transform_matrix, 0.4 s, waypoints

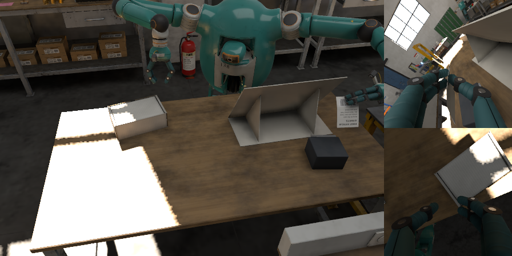R 394 -304 191, 21 -1 -98, -1 -100 0, 35, tips 0 -27 145, 12 26 147, -12 26 147. L 492 434 246, 37 -92 -17, -62 -11 -78, 0, tips 0 8 145, 12 -6 145, -12 -5 147. Base. Camera 1480 38 902, -74 -14 -66, -18 98 0
right matrix: 0.978 -0.007 0.211 0.394 -0.006 -1.000 -0.006 -0.304 0.211 0.004 -0.978 0.191; gripper: 0.035; thumb: 0.000 -0.027 0.145; index: 0.012 0.026 0.147; middle: -0.012 0.026 0.147
left matrix: -0.694 -0.619 0.367 0.492 -0.388 -0.108 -0.915 0.434 0.607 -0.778 -0.165 0.246; gripper: 0.000; thumb: 0.000 0.008 0.145; index: 0.012 -0.006 0.145; middle: -0.012 -0.005 0.147
base: 0.000 0.000 0.000

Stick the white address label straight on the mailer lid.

right matrix: 0.980 -0.011 0.199 0.393 -0.009 -1.000 -0.009 -0.303 0.199 0.007 -0.980 0.192; gripper: 0.036
left matrix: -0.690 -0.624 0.366 0.477 -0.384 -0.112 -0.916 0.436 0.613 -0.773 -0.163 0.340; thumb: 0.000 -0.001 0.141; index: 0.012 0.001 0.142; middle: -0.012 0.003 0.144
